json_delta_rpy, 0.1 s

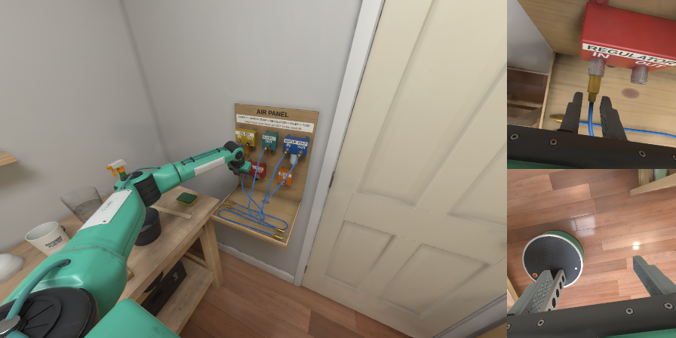R 370 -443 306, 0 0 -100, 0 -100 0, 110. L 791 406 157, 42 -1 -91, 0 -100 1, 25. Base. Head 26 32. Camera 136 39 668, 77 37 -53, 43 -90 0

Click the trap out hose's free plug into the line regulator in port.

{"left": {"position": {"x": -0.6, "y": -0.2, "z": 0.4}}}
